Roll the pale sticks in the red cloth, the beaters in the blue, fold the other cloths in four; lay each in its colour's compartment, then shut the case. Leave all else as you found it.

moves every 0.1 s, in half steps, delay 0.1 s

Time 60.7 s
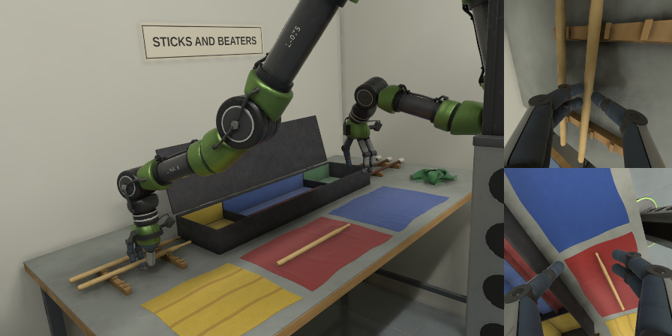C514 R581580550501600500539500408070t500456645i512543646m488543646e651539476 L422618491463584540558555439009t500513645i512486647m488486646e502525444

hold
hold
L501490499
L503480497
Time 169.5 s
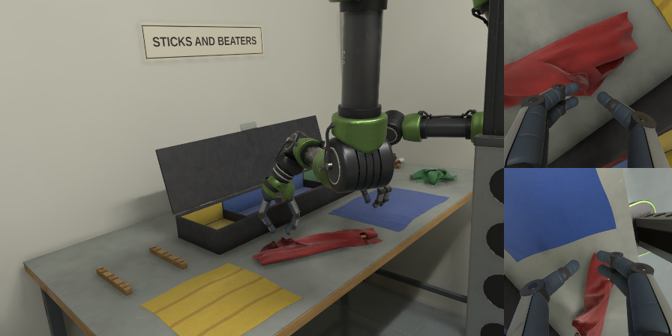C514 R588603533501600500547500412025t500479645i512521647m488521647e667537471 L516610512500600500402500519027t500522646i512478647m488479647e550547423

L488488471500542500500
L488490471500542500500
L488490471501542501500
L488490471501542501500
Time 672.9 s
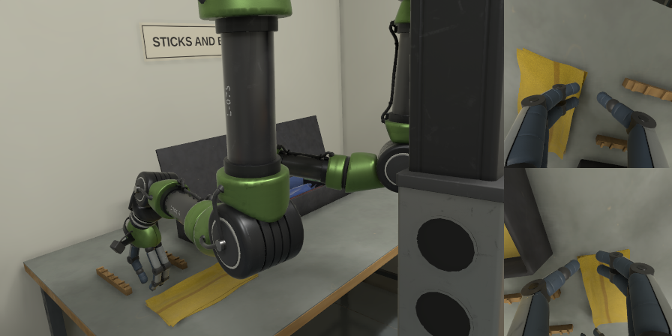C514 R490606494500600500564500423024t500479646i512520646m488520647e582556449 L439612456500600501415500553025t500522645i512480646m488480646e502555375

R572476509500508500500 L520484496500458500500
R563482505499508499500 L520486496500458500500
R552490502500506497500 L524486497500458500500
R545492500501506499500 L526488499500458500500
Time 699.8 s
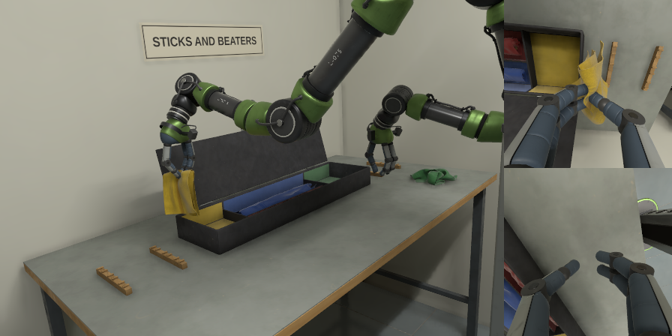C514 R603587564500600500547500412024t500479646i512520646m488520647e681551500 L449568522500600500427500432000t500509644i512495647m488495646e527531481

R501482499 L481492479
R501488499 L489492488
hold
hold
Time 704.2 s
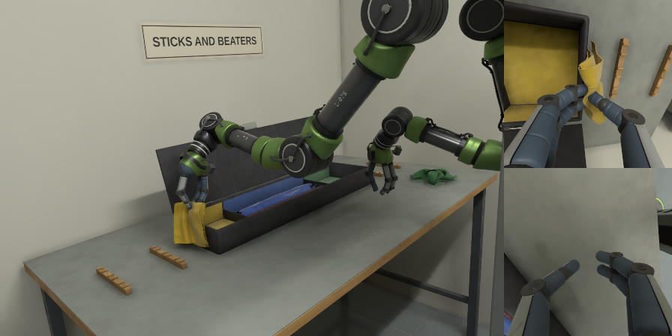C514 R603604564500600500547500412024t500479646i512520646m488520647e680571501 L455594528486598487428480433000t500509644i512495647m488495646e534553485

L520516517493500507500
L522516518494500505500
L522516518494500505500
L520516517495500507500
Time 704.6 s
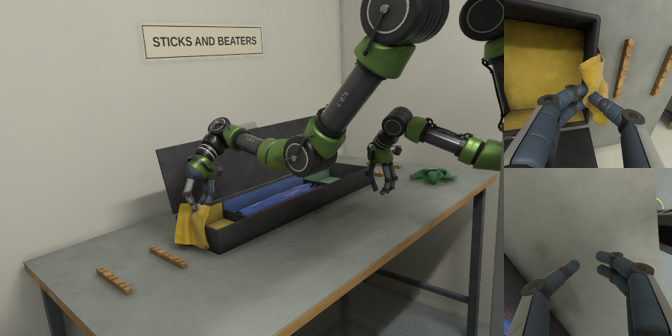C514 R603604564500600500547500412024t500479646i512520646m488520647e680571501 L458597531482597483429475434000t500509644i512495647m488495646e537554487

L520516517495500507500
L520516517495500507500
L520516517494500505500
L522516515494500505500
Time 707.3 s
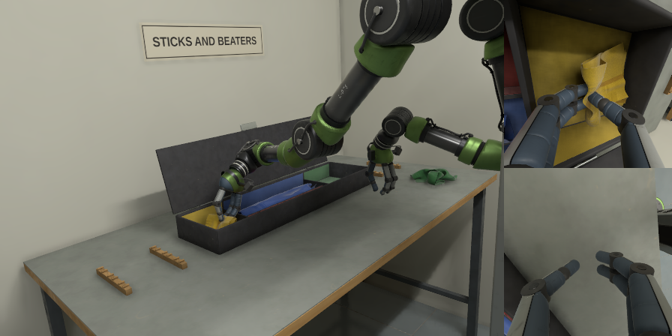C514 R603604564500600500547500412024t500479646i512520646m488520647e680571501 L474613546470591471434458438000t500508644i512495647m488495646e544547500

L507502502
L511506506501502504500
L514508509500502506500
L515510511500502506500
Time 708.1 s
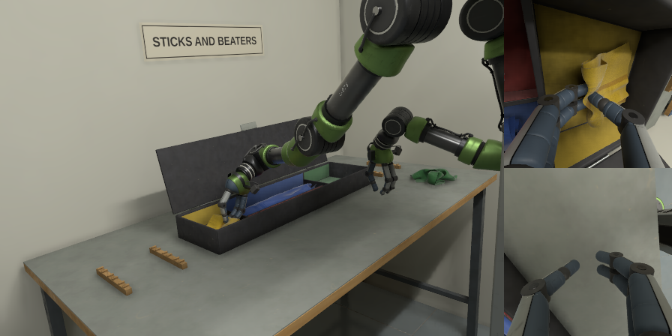C514 R603604564500600500547500412024t500479646i512520646m488520647e680571501 L478616550464589471435454439000t500508644i512495647m488495646e546545504

L511506504501502504500
L507502502
hold
hold
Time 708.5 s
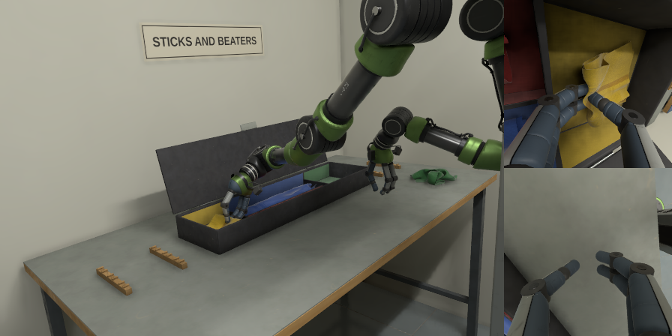C514 R603604564500600500547500412024t500479646i512520646m488520647e680571501 L479616551462588472436453440000t500508644i512496646m488495646e546545504

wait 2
L503500497500500500500t500482490i500514492m500514492
L502498496501500499500t500499498i500497498m500497498
L500496494t500511501i500486500m500486500
L499494493503498497500t500513501i500484500m500484500
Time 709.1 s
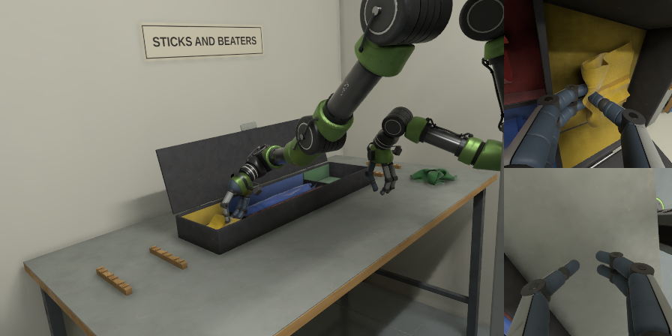C514 R603604564500600500547500412024t500479646i512520646m488520647e680571501 L479616551463589473435454439000t500509644i512494646m488494646e547546503

L500494494503498497500t500514502i500482501m500483501
L500496494502500496500t500506501i500483502m500484502
L502496496502500496500i500485502m500486502
L503498497t500499500i500487502
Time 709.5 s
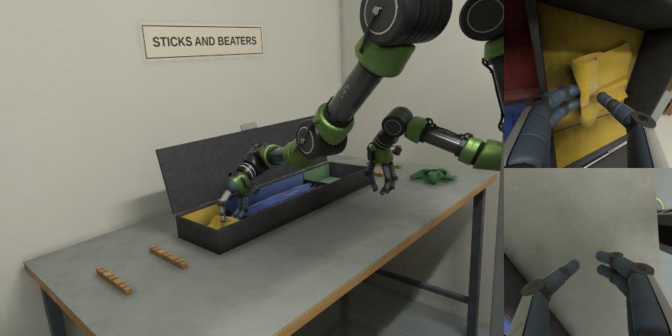C514 R603604564500600500547500412024t500479646i512520646m488520647e680571501 L478615550465590474435456438023t500522646i512483645m488482646e546548501

L504498499501500499500i500489501m500490501
Li500491501m500492501
L506498500m500493501
Lm500495501
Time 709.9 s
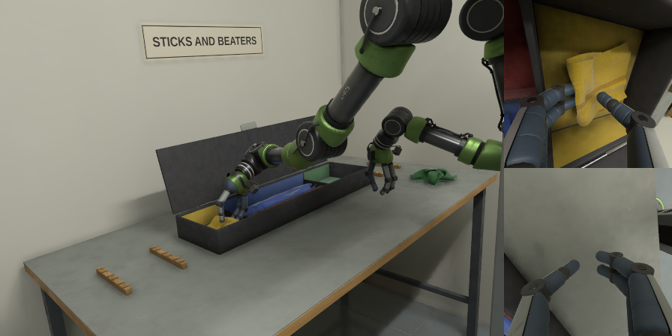C514 R603604564500600500547500412024t500479646i512520646m488520647e680571501 L477615549466591475434458438027t500522646i512478646m488477646e546548500

Li500494502
Lm500497501
Li500495502
L508498503501500499500i500496501m500498501
L510496505503500495500i500497501m500499501
L511492506508500491500i500497500
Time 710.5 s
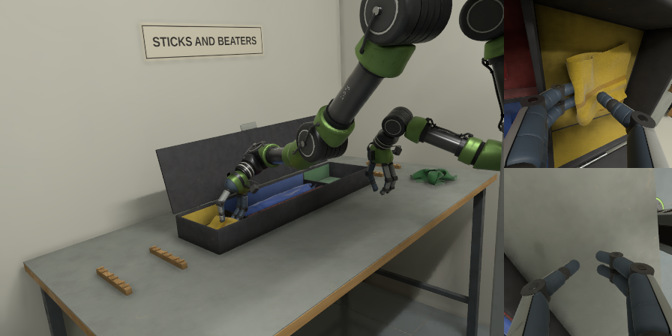C514 R603604564500600500547500412024t500479646i512520646m488520647e680571501 L478614550467591476434459437027t500522646i512478647m488477647e546549500

L511490506508500488500i500497500m500499500
L512488508509500486500i500497500m500499500
L512488508511500485500i500498500m500500499
L511488509512500484500
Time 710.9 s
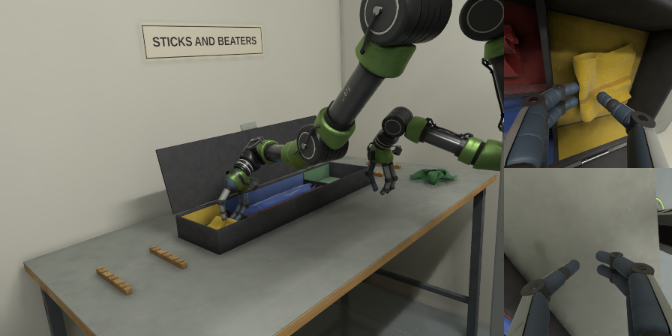C514 R603604564500600500547500412024t500479646i512520646m488520647e680571501 L479613551474595481431468435026t500522646i512479647m488478647e546550498

L509486508512500484500m500501500
L507482505512500484500i500501500
L508480503512500484500i500503500m500502500
L508480503511498482500
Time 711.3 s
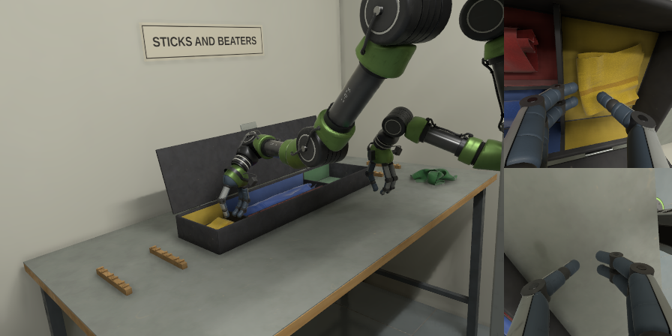C514 R603604564500600500547500412024t500479646i512520646m488520647e680571501 L481611553482597487429478433026t500522646i512477647m488479647e546551497

L508482503511498482500
L507484505508500485500
L505488503506500489500
L504492502505500493500
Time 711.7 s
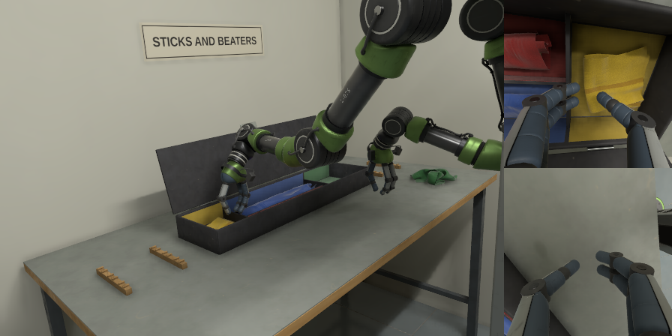C514 R603604564500600500547500412024t500479646i512520646m488520647e680571501 L482608554491599492427488432025t500522646i512480647m488480647e544551496

hold
hold
hold
R500494497 L500494497
R500482497e499486501 L500482497e497482503
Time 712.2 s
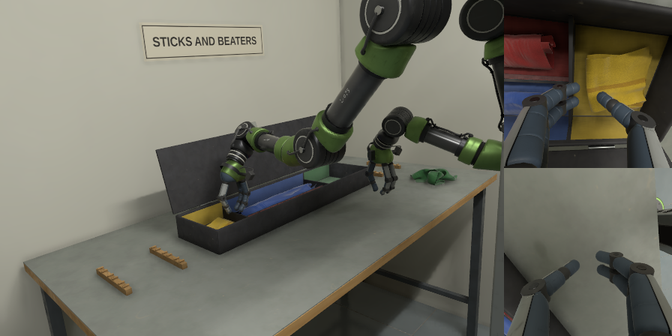C514 R603604564500600500547500412024t500479646i512520646m488520647e680571501 L483608554493600494427491432025t500522646i512480647m488480647e544551495

R501464499e497468500 L500464497e497464503
R501448499e496452501 L501446499e498448504
R501436499e494448502 L501434499e498444504
R500436497e494448502 L501436499e500444503
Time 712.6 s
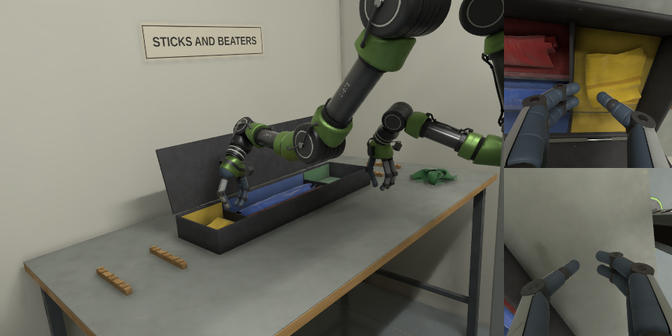C514 R603598564500600500547500412024t500479646i512520646m488520647e680565501 L482601554494600494427491432025t500522646i512480647m488480647e544545495

R500440497e496448501 L501440499e497444503
R501446499e497448500 L501446499e499444501
R501452499e497448500 L501450499e499444501
R501462499e501448499 L500462497e497446503
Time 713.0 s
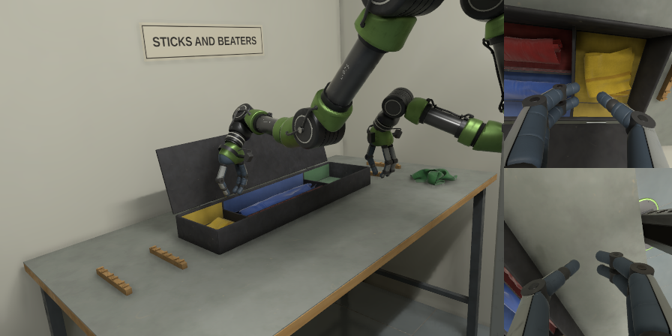C514 R603589564500600500547500412024t500479646i512520646m488520647e680558501 L483592554493600494427491432025t500522646i512480647m488480647e544538495

L500478497
hold
hold
hold
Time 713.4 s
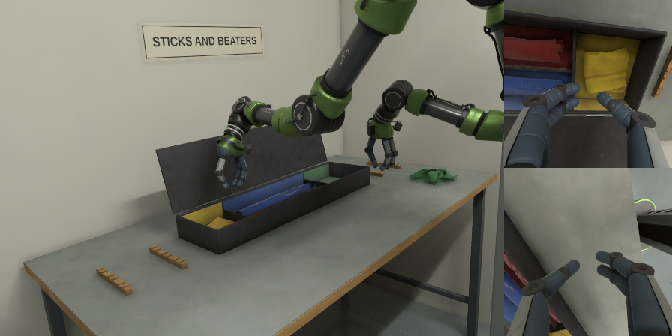C514 R603584564500600500547500412024t500479646i512520646m488520647e680551501 L482588554493600494427491432025t500522646i512480647m488480647e544531495

hold
hold
R500498497 L512496489500506500500
R499496499 L522494480500514500500
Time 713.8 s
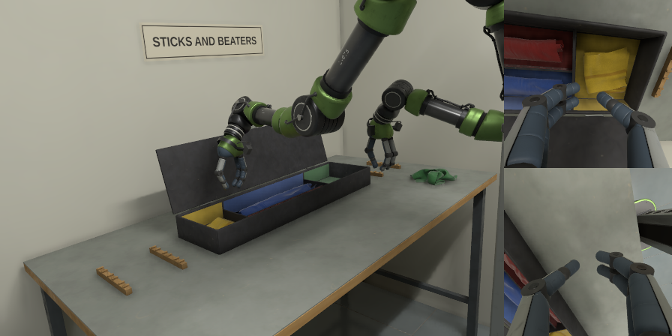C514 R603584564500600500547500412024t500479646i512520646m488520647e680551501 L483587554493600494427491432025t500522646i512480647m488480647e544532495

R496496498 L537492467499526499500
R493494498 L548490458500534497500
R493494498500498500500 L555490451500540497500
R493492498 L556490448500542497500
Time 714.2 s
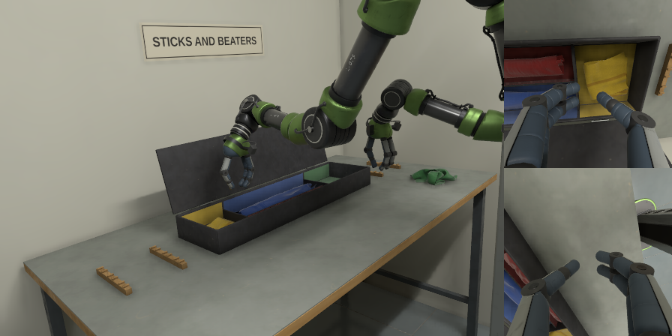C514 R602583564500600500548500412024t500479646i512520646m488520647e679552502 L490586548494600495416492446025t500522646i512480647m488480647e551541485

R493492498 L556490448500542497500
R493494498500498500500 L557490450500542497500
R494494500 L557490450500542497500
R494494500 L557490450499540496500
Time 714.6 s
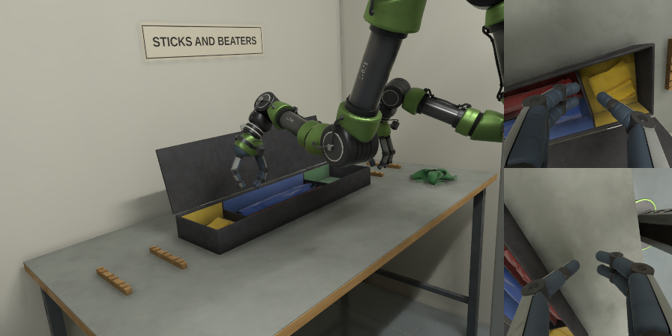C514 R601583564500600500549500413024t500479646i512520646m488520647e678552503 L500585539494600497405494469025t500522646i512480647m488480647e560549472

R494492500 L557490450499540496500
R493492498499498501500 L557490450499540496500
R492494499 L557490450500542497500
R493494498500498500500 L556490448500542497500
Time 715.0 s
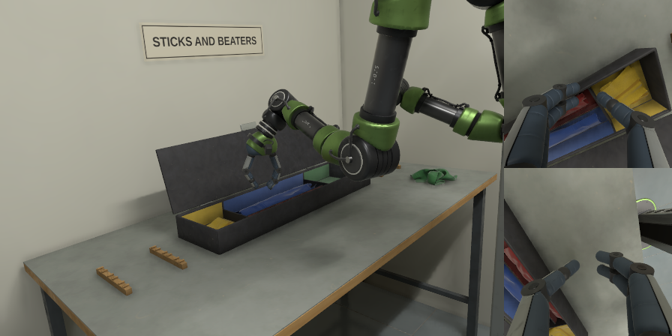C514 R600582564500600500549500413024t500479646i512520646m488520647e677552504 L508583532496600498401495490025t500522646i512480647m488480647e565552463

R494494500 L557490450500542497500
R494494500500498500500 L557490450500540497500
R493492498 L557490450502540496500
R493492498 L557492450502542496500
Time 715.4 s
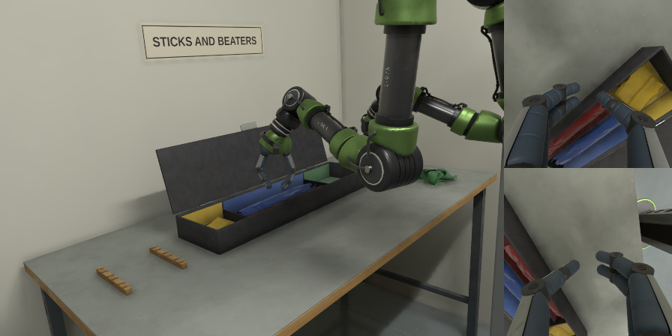C514 R598581564500600499550500414024t500479646i512520646m488520647e675553505 L519581523497600499402497517025t500522646i512480647m488480647e574555447

R493492498 L557492450499542496500
R493494501501498501500 L557490450500542497500
R493494501 L557490450500540497500
R494494500500498500500 L555490451500540497500
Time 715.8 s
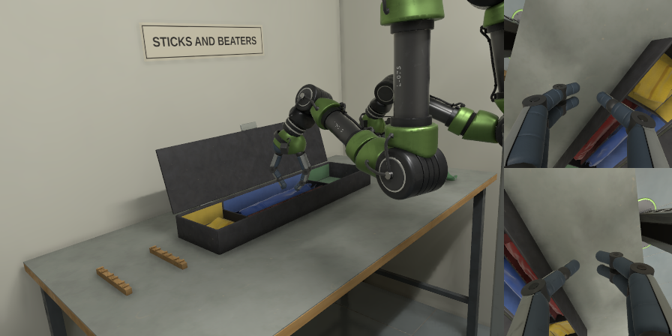C514 R597580565499600500551500414024t500479646i512520646m488520647e674553506 L529580514498600500409499541025t500522646i512480647m488480647e580555434

R496494498 L546492459500534497500
R496496498 L535494467500526497500
L521496479500516497500
hold
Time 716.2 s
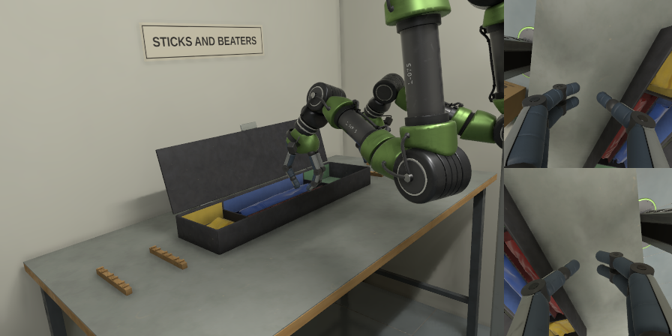C514 R596579564500600499551500414024t500479646i512520646m488520647e673554507 L535579508500600500417500556025t500522646i512480647m488480647e584554425

hold
hold
R501498499 B500499500
B500494500
B500484500
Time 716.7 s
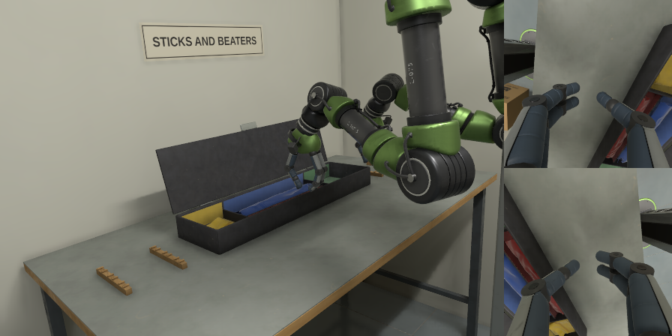C514 R596579565500600500551500414024t500479646i512520646m488520647e674554507 L536579508500600500418500557025t500522646i512480647m488480647e585554425

L504498502 B501472500
B501461500
B501451500
B501443500
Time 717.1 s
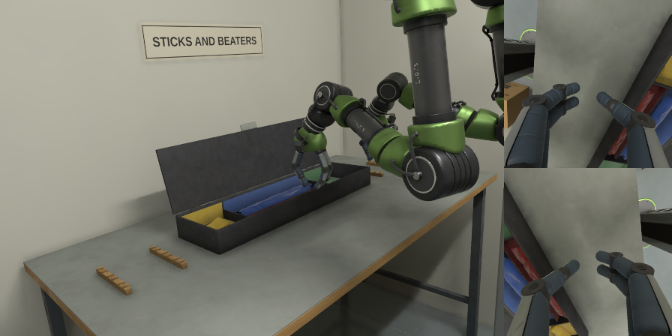C514 R602579571500600500551500414024t500479646i512520646m488520647e680554514 L542579514501600500418500557025t500522646i512480647m488480647e591554432

B502437500
B502434501
B502433501
B501434500
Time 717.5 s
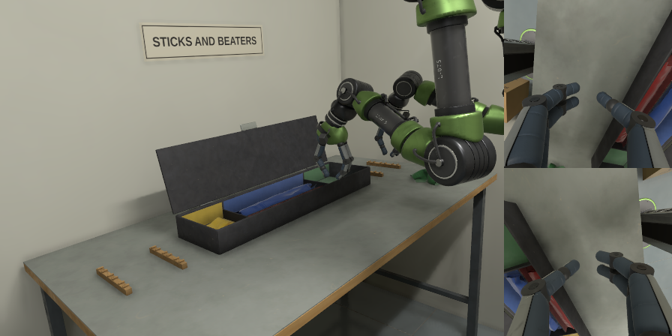C514 R623579591500600499551500414024t500479646i512520646m488520647e703554536 L563579535500600500418500557025t500522646i512480647m488480647e614554454

B501437500
B501442500
B502449500
B501458500
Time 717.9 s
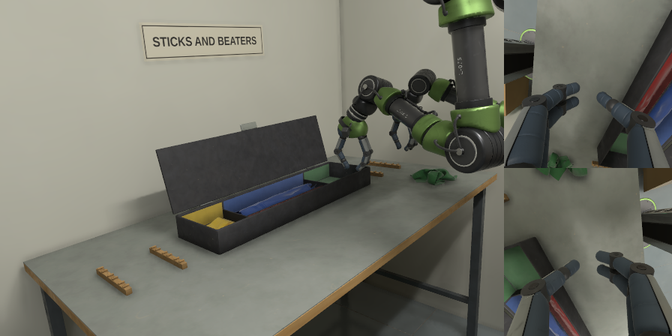C514 R640579608500600499551500414024t500479646i512520646m488520647e717554550 L580579551500600500418500557025t500522646i512480647m488480647e628554468

B501469500
B500481500
hold
hold
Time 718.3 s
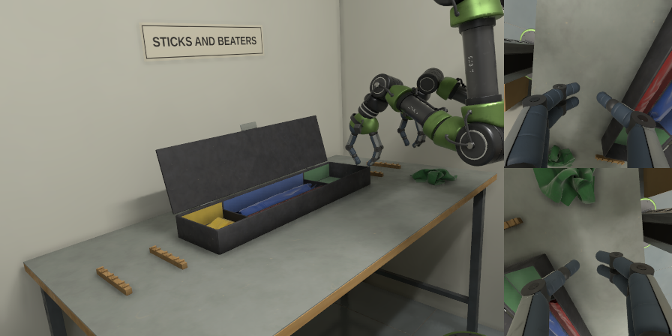C514 R650579618499600499551500414024t500479646i512520646m488520647e727554560 L590579561500600499418500557025t500522646i512480647m488480647e638554478

hold
hold
hold
hold
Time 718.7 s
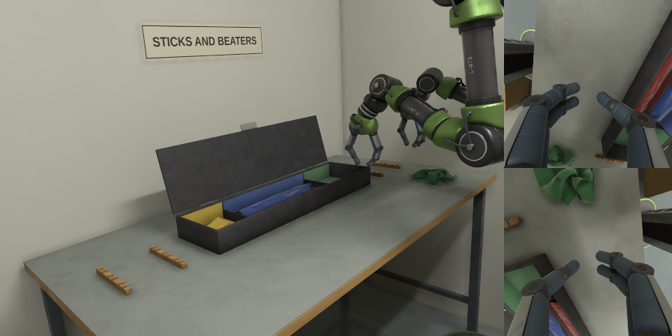C514 R649579617500600500551500414024t500479646i512520646m488520647e727554559 L589579560500600500418500557025t500522646i512480647m488480647e638554478

hold
hold
hold
R501498499t500499500i500501500
